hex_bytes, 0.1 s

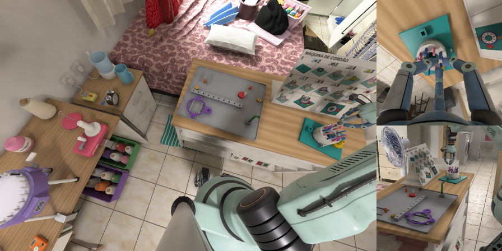R 755 560 235, 4 100 1, 98 -4 19, 15, tips 0 -15 146, 14 8 146, -13 8 147. Base. Camera 704, 0 93 36, 100 0 0

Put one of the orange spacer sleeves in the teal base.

9177337FD8077F47B6C788007F380080D8068007EE809800800800800
